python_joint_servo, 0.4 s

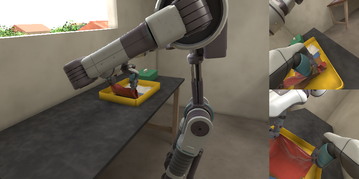R joints 40 65 -47 98 100 -62 -61, 559 -355 115, -1 0 -100, 24 97 0, 0, tips 18 43 152, 27 59 153, 6 63 153. L joints 70 8 -94 102 70 -52 -11, 370 -310 115, -1 0 -100, 24 97 0, 0, tips 20 -45 153, 30 -61 154, 6 -59 152. Torso joints 570. Base. Camera -16 906 565, 28 -90 -35, -96 -29 -3
right.servo_j([0.689, 1.132, -0.812, 1.711, 1.745, -1.077, -1.057])
right.gripper.move(0.000)
right.move_thumb(0.018, 0.043, 0.152)
right.move_index(0.027, 0.059, 0.153)
right.move_middle(0.006, 0.063, 0.153)
left.servo_j([1.219, 0.131, -1.637, 1.773, 1.217, -0.908, -0.193])
left.gripper.move(0.000)
left.move_thumb(0.020, -0.045, 0.153)
left.move_index(0.030, -0.061, 0.154)
left.move_middle(0.006, -0.059, 0.152)
torso.move(0.570)
base.move(0.000, 0.000, 0.000)

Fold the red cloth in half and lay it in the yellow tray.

right.servo_j([0.727, 1.154, -0.787, 1.756, 1.757, -1.122, -1.003])
right.move_thumb(0.024, 0.063, 0.145)
right.move_index(0.029, 0.045, 0.148)
right.move_middle(0.006, 0.058, 0.150)
left.servo_j([1.262, 0.139, -1.598, 1.823, 1.250, -0.954, -0.161])
left.move_thumb(0.024, -0.068, 0.144)
left.move_index(0.029, -0.045, 0.147)
left.move_middle(0.006, -0.055, 0.150)
